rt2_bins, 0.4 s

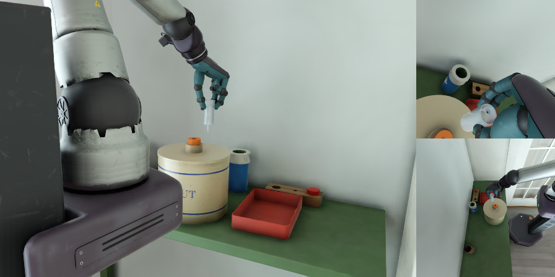R 528 140 308, 1 0 -100, 97 -24 1, 23, tips 15 28 124, 24 66 125, 5 66 125, -10 43 56, -22 42 51. Base. Camera -278 -438 445, 79 57 -23, 59 -81 3

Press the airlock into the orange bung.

0 117 136 120 128 129 134 234 128 128 128 128 128 128 128 128 128 128 128 128 128 128 128 128 128 128
